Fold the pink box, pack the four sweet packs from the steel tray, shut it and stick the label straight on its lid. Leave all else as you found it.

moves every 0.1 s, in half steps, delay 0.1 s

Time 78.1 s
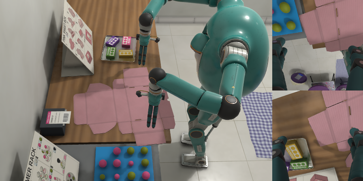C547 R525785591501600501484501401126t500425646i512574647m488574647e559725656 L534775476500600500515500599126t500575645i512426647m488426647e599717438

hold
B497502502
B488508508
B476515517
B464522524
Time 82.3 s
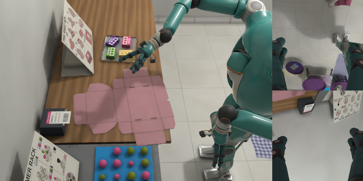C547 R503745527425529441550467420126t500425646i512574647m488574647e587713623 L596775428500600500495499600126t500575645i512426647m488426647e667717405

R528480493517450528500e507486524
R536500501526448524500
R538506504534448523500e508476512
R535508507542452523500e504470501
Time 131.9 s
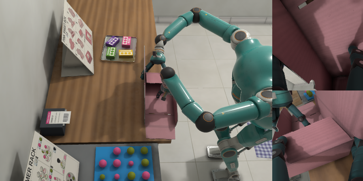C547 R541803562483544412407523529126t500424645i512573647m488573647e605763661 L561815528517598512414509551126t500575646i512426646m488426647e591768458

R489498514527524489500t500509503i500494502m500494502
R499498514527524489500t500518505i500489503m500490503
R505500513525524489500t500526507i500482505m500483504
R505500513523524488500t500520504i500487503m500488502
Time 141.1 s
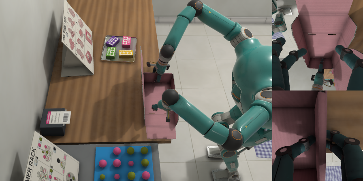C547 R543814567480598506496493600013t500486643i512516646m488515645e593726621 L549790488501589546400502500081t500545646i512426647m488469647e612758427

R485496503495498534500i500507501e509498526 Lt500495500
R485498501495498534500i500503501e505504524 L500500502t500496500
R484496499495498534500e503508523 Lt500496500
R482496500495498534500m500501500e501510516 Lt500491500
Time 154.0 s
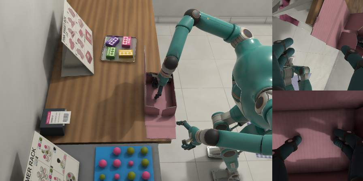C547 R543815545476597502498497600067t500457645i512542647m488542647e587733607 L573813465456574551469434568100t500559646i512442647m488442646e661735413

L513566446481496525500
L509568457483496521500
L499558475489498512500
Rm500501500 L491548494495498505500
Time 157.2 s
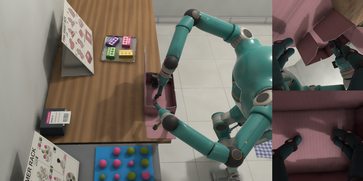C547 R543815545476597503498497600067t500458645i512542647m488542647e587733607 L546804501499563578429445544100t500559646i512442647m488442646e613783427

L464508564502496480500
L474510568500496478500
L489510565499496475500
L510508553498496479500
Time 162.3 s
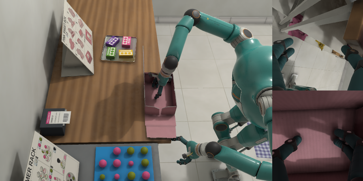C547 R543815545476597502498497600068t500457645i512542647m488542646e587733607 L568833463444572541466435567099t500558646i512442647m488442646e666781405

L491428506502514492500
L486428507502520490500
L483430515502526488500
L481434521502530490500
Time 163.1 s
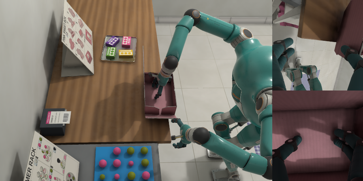C547 R543815545475597502498497600067t500458646i512542647m488542647e587733607 L562806472471575560488435575099t500558646i512442647m488442646e646775408

Rm500500501 L469468543502532509500
L471472543502528509500t500501500i500501500m500501500
L474478548502518509500t500496501i500504501m500504501
L477482552501508506500t500490501i500508501m500508501
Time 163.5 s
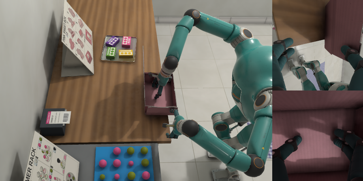C547 R543815545476597503498497600067t500458646i512542647m488542647e587733607 L556799482479572566508434575098t500557646i512443647m488443647e632780414

L481486555499502506500t500483501i500513501m500514501
L481490555t500483499i500514500m500514500
L481496555497498504500t500482498i500515499m500516499
L479502555493498505500i500511499
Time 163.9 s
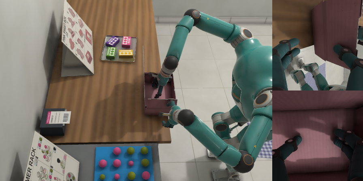C547 R543815545475597502498497600067t500458646i512542647m488542647e587733607 L552797494477573565511436576062t500537645i512458647m488458647e624781419

Rt500493500 L479508553489498504500t500514500i500493499m500493499
L477514551487496503500t500513501i500497500m500496500
L479518545483494505500t500521500i500492500m500491500
L480522539477494503500t500513500i500499500m500499500
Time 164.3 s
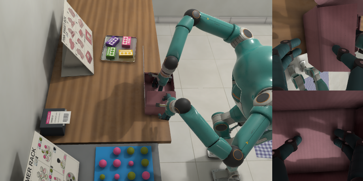C547 R543815545475597503498497600067t500458645i512542647m488542647e587733607 L548799505473578557511444582070t500544645i512457647m488457647e615781426

L480526529473494503500t500509500
Rm500500501 L481528521473492503500t500498500i500503500m500503500
Rm500501500 L483528515479490502500t500493500
L485528513488490500500i500505500m500505500
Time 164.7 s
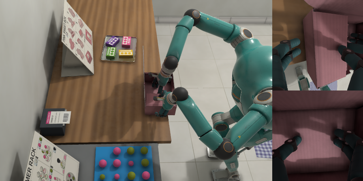C547 R543815545475597503498497600068t500457645i512542647m488542647e587733607 L544804510469586540507460591076t500550645i512457647m488457647e607779433

L488530508496490497500t500493501i500504500
Rt500494501 L493528505501490496500t500500501i500505500m500505500
L493524503499492496500t500497500i500501500m500501500
L493520503493496494500t500494500i500503500m500503500
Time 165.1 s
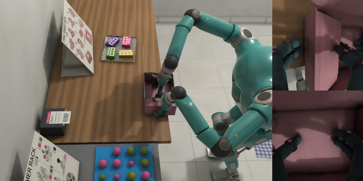C547 R543815545475597502498497600068t500458645i512542647m488542646e587733607 L543809511469588537500461592068t500546646i512462647m488462647e606781435

Rm500500501 L494518501487500493500
L494514499485502493500t500493500i500504500m500504500
L496512497485502493500t500494500i500505500m500505500
L496512497483502492500t500494499i500505499m500505499
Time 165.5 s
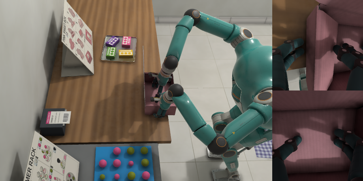C547 R543815545475597502498498600068t500457645i512542647m488542646e587733607 L543812511473592529499470595058t500540645i512465647m488465647e603780439

Rm500500502 L496512497483502494500t500494499i500505499m500505499
L496512497485500495500t500494499i500505499m500505499
L497510495485500495500t500495500i500504500m500504500
L499510496485500495500t500495500i500504500m500504500
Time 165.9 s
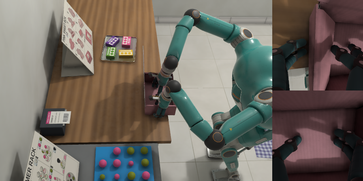C547 R543815545475597502498497600068t500457645i512542647m488542647e587733607 L543814510477596518499481598047t500535644i512470646m488470646e599778443

L499508496485502495500i500503500m500503500
L498508498487502495500t500495500i500503500m500503500
L497508495487500495500i500503500m500503500
L497508495487500495500t500496500i500503500m500503500
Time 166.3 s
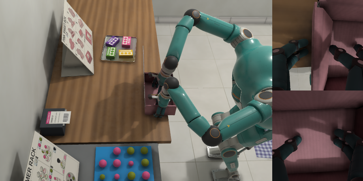C547 R543815545475597503498497600068t500457645i512542647m488542647e587733607 L543815510481598508499492600040t500531645i512474646m488474646e597776447

L498506498486500497500t500495500i500504500m500504500
L498506500486498499500t500494500i500504500m500504500
L498508500486498499500t500493499i500505499m500505499
L498508498488500498500t500492499i500506499m500506499
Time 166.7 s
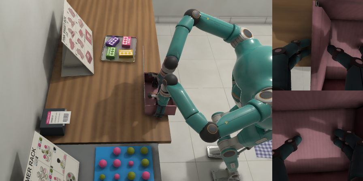C547 R543815545475597503498497600068t500457645i512542647m488542647e587733607 L543816509482598498498502600032t500527645i512478646m488478646e595774451

Rt500495501m500501501 L499506496492500498500t500491498i500506499m500506499
Lt500491498i500505499m500505499
L497508493t500489497i500505499m500505499
L498508491500500498500t500488497i500505499m500505499
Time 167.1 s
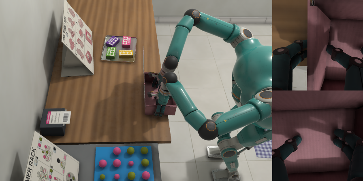C547 R543815545475597502498497600068t500457646i512542647m488542647e587733607 L543815510482598495498505600026t500526644i512483645m488483645e594774452

L498506489508502500500
L498504487518502500500t500488497i500505499m500505499
L498504487523502499500t500487496i500505498
Rt500495500 L498504487523502499500t500483495i500506498m500506498
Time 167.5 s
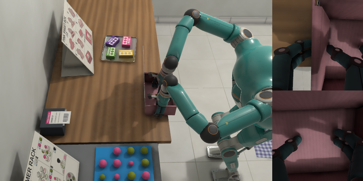C547 R543815545475597502498497600067t500457646i512542647m488542647e587733607 L543816509482598506500494600023t500526645i512486644m488486644e597776447

Rm500501500 L498502487522502500500t500482494
L498500487520502500500t500481494i500505499m500505499
L498500491515502499500t500480493i500506499m500506499
L497500493506500499500t500479493m500507499
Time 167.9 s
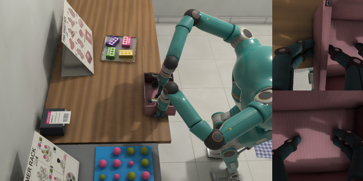C547 R543815545475597502498497600068t500456645i512542647m488541646e587733607 L543816508482596520501480598021t500524645i512486644m488486644e600778442

Rm500503501 Lt500479492i500508498m500509498
Rt500497501 Lt500479492i500510497m500510497
Lt500480491i500511496m500511496
Rm500503502 Lt500480491i500512496m500512495
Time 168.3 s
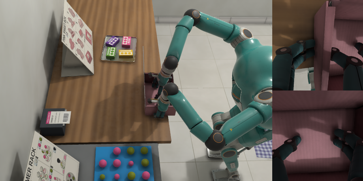C547 R543815545475597502498498600068t500457645i512542647m488541646e587733607 L543816507482596520500480598012t500518644i512489644m488489644e601778441

Rt500497501m500503502 L498500500t500480491i500512496m500513495
Rm500503502
Lt500485493i500512496m500513496
Lm500513495
Lt500485493i500513495
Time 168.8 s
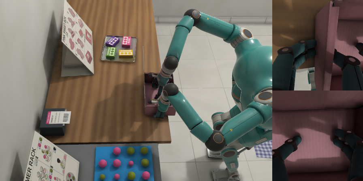C547 R543815545475597502498497600068t500457645i512542647m488542647e587733607 L543816507482596520500480598005t500513643i512492644m488491644e601778441

Rm500504501
hold
Rt500497500
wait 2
L499500506486500499500
Rt500497501 L498500508469498500500
Rm500504501 L498500510465496499500t500483492i500513495m500514494
R501516506 L498502510467496500500
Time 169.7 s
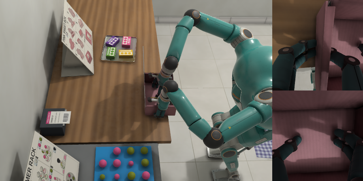C547 R543815545475597502498497600068t500457645i512542647m488542647e587733607 L543816507482598505499494600004t500512643i512491644m488491644e596775447

R503480505 L497502505478498500500
R505436505e515464505 L497502504t500486493i500515493m500516493
R504402503t500501500m500499500e525448509
R509402508m500497499 L500502502
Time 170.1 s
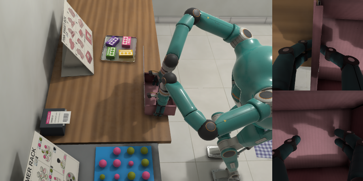C547 R544806546476597503498497600072t500454646i512542647m488545648e590727608 L543816508483598493498507600004t500512643i512491645m488491645e594773452

R512424531t500502499 L485502515
R515446556 L469502534
R517468579 L455502550500498500500
R520484594 L448502557
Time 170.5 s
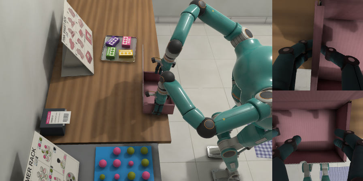C547 R547791554476597503498497600069t500456645i512542647m488542647e595721620 L538816513483598493498507600004t500512643i512491645m488491645e591773460

R520492600 L443500560
R518496602e532516592 L441500561500498502500
R514498603500502498500 L443500562
R510500602t500496500i500504500m500504500 L445500558502498500500
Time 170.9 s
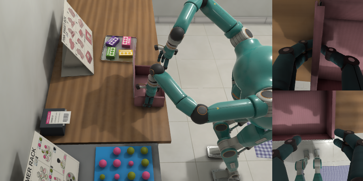C547 R551789576476597503498497600068t500457645i512542647m488542647e603723641 L526816526483598492496507600004t500512643i512491645m488491645e586769480

R501500596500506500500t500488500i500513500m500513500 L453500550
R486500591500510500500t500487500i500513500m500513500 L462500537500498502500t500489495i500511495m500512494
R466500585500518498500 L478500520500498502500t500496498i500504498m500504498
R451502580500524500500e507510514 Lt500501500i500499500m500499500
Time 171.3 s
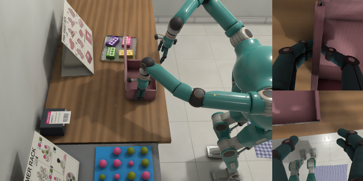C547 R549789597476597503504498600090t500446645i512553647m488553647e610728653 L516816535483598492495507600004t500512643i512491645m488491645e587765497

R437502571500530502500e496506499 Lt500502500i500498500m500498500
R427500567500534502500e484508489 Li500498500
R425502568500534502500e477510483
R423502568500534502500e474512478
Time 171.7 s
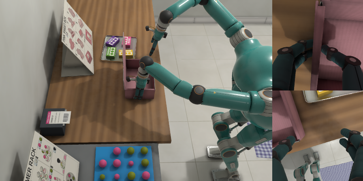C547 R535789613477597508527498596095t500443645i512555647m488555647e607730652 L516816535483598492495507600009t500515643i512489645m488489645e586766497

R423500566499534504500e469512471
R428500561499532504500
R458502538501520504500
R485500511 L498500500500500502500t500504500i500495500m500495500
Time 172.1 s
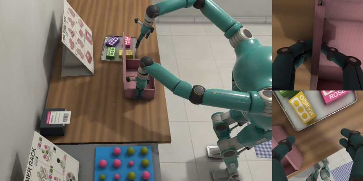C547 R519789627478597513550500587095t500443645i512555647m488555647e601732646 L516816535483598492495507600009t500515643i512489645m488488645e586766497

L494498499501500515500t500511502i500489501m500487501
L490496498503500527500t500511502i500489501
R500500498500500500500 L486496497501502533500t500506502i500492501m500492501
R500500500 L486496499501502535500
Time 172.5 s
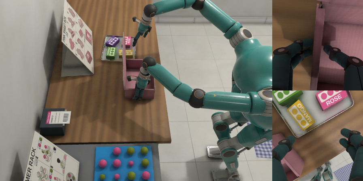C547 R518789627478597513551500586095t500443645i512555647m488555647e601732646 L514815535469595493494505600029t500524645i512479646m488478646e586768487

L486496499503502535500i500498500
L482496498503502533500
L480496498503500533500
L478496500501500533500t500501500
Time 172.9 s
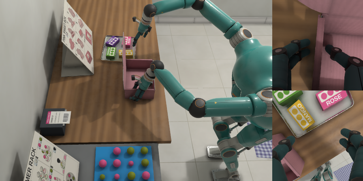C547 R518789628478597513551500586095t500443645i512555647m488555647e601732646 L510814535446584495495503600031t500524645i512477646m488477646e586771478

L478498500501502533500
L480500498502502531500
L486510499501500523500
L494520501500500510500
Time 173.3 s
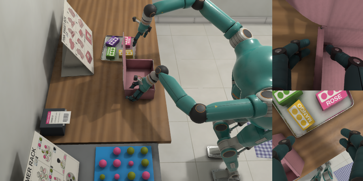C547 R518789628478597513551500586095t500443645i512555647m488555647e601732646 L505813535428569496495500600032t500525646i512476646m488477646e587775474

L498528502
L498534500500500500500
L498534498
hold
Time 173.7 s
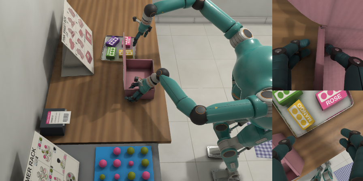C547 R519789628477597513551500586095t500443645i512555647m488555647e601732646 L505815535427568497496499600032t500525645i512476646m488477646e587776474

hold
hold
hold
L503488496497500505500t500508500i500492500m500491500
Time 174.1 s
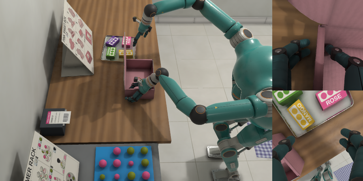C547 R519789628478597513551500586095t500443645i512555647m488555647e601732646 L505815536428570498496499600032t500525645i512476646m488477646e587775474

L509450496498500500500
L512426500500500490500
L518428502503500476500
L520438500504502468500
